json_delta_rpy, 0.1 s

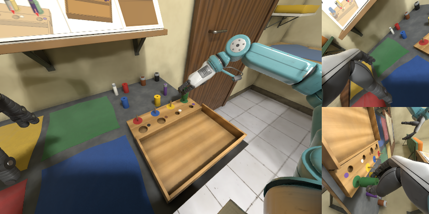R 540 -356 83, 53 6 -85, -9 100 1, 23, tips 15 25 125, 21 63 126, 4 62 125. L 461 105 187, 0 0 -100, -100 0 0, 96, tips 15 12 123, 21 -106 124, 4 -106 125. Base. Head -32 42. Camera 250 -44 359, 63 -39 -67, -53 -85 0

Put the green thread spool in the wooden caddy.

{"right": {"position": {"x": 0.1, "y": 0.0, "z": -6.1}, "grip": 0.08}}
